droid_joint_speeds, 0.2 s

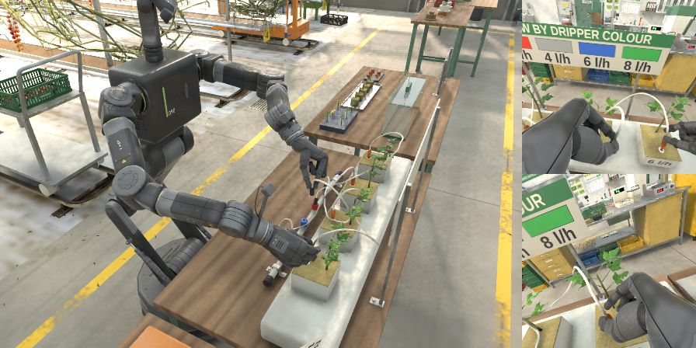R joints 65 40 -53 52 89 -37 38, 717 -306 200, 30 75 -59, 91 -42 -7, 4, tips 15 33 124, 16 61 125, 6 44 74, -10 40 66, -22 39 59. L joints 87 -1 -83 61 44 -58 108, 652 -148 274, 24 -59 -77, -93 -38 1, 0, tips 15 -36 125, 17 -53 126, 6 -44 68, -10 -41 61, -22 -40 55. Torso joints 336. Base. Camera 953 -1012 917, -40 73 -56, 88 47 -1

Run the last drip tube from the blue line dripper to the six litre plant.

[0.00, 0.00, 0.00, 0.00, 0.00, 0.00, 0.00, 1.00, -0.001, 0.025, 0.000, 0.000, -0.024, 0.000, 0.000, 0.000, 0.000, 0.000, 0.000, 0.000, 0.000, 0.000, 0.000, 0.00, 0.00, 0.00, 0.00, 0.00, 0.00, 0.00, 1.00, 0.000, 0.000, 0.000, 0.000, 0.000, 0.000, 0.000, 0.000, 0.000, 0.000, 0.000, 0.000, 0.000, 0.000, 0.000, 0.000, 0.000, 0.000, 0.00]
